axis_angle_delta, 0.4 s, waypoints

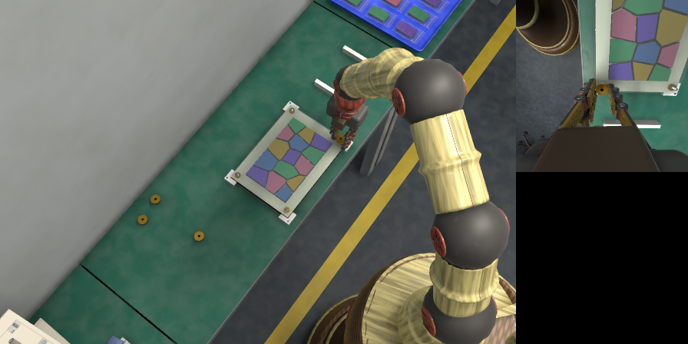R 381 -416 51, 0 1 -100, 98 -19 0, 24. Base. Camera 261 308 1520, 18 -34 -92, -92 -40 -3

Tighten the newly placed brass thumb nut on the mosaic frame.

position: 0.0 -0.1 0.0; rotation: 0.00 0.00 -1.00 49.1; gripper: 2.0
base: 0.0 0.0 0.0
